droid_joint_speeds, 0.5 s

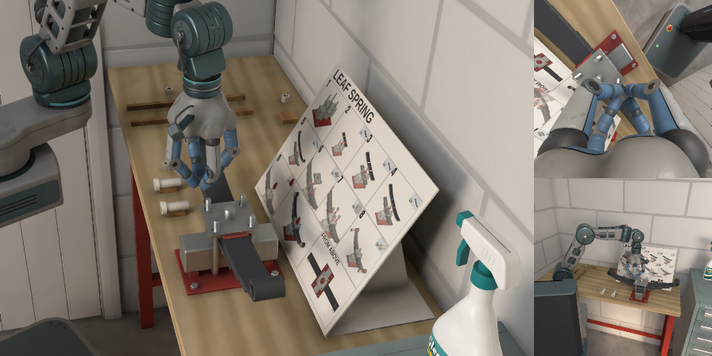R joints -6 91 23 78 0 78 -160, 260 -409 167, 0 -1 -100, 26 96 -1, 12, tips 0 -15 156, 15 0 157, 0 17 157, -16 0 157. Torso joints 571. Base. Camera -388 -1307 913, 55 62 -56, 77 -64 5

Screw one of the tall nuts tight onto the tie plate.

[0.01, 0.01, 0.10, -0.07, 0.00, -0.02, -0.04, 1.00, 0.000, -0.003, 0.002, 0.000, 0.000, 0.000, 0.000, 0.000, 0.000, 0.000, 0.000, 0.000, 0.001, 0.000, 0.000, 0.000]
